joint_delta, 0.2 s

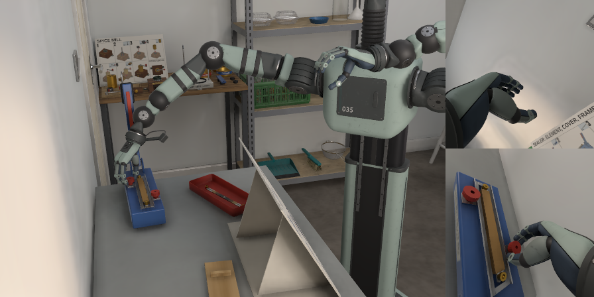R joints 128 57 -8 66 -5 -22 -50, 511 -600 83, 0 0 -100, 99 -11 0, 27, tips 12 20 105, 20 60 105, 5 59 105, -8 34 55. L joints 154 45 63 137 23 30 -32, 434 2 452, 59 -50 -64, -49 41 -77, 49, tips 12 -8 104, 17 -70 105, 4 -70 105, -11 -71 102. Torso joints 740. Base. Camera 1567 433 755, -78 -50 -37, -53 85 -4

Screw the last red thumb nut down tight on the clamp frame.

R506497498509513513513491t500505500i500494500m500495500r500500500 L500500500500500500498501t500500500i500500500m500500500r500500500 B500500500
